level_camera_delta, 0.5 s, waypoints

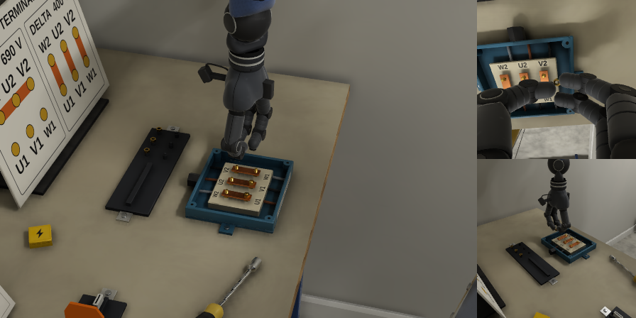R 25 858 1165, 0 100 0, 39 0 92, 0, tips 0 -13 159, 15 13 160, -15 8 159. Base. Camera 1718, 1 60 80, 100 -2 0

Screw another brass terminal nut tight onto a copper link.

R533510476499419499499t500504498i500496498m500500500 B500500500
